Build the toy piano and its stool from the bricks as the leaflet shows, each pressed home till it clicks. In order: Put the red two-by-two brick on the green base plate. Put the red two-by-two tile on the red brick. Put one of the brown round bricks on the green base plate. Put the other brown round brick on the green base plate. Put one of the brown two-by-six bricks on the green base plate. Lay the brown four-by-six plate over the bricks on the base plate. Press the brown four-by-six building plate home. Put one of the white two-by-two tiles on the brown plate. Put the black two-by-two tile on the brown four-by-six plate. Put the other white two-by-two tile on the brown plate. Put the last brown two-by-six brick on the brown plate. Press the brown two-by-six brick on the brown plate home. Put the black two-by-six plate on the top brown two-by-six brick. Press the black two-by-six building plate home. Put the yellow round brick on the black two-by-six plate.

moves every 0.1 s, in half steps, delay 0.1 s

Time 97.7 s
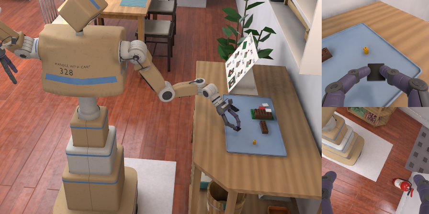C535 R352698579540592496533482407126t500426646i500574647e304653629 L606803640561558447435500424015t500515646i500484646e510772671

B525536523
L504506499 B530543528
B534549532
B537554535
B538557537
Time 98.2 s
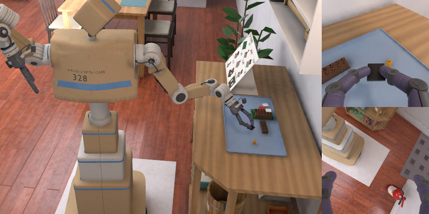C535 R380698561540592500541482411126t500426646i500574647e327653607 L627803644566559452442500419015t500515646i500484646e529772667

B538557537
B537555536
B534550532
B530544529
B525537524
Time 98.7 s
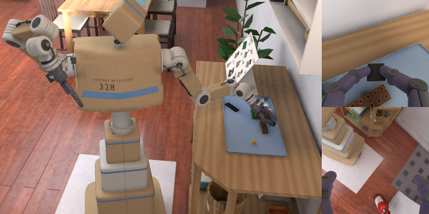C535 R424698539539592505553482417126t500426646i500574647e365653578 L659804654571559461453500412015t500515646i500484646e557772664

B521530520
B514519513
B507510507
hold
hold
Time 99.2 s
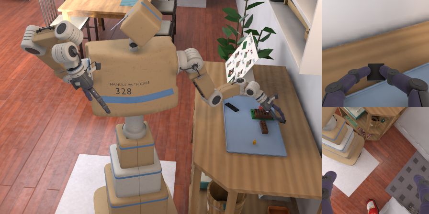C535 R445698531539592508558482420126t500426646i500574647e383654566 L672804660573559466458500409014t500515646i500484646e570772664

hold
hold
hold
hold
hold
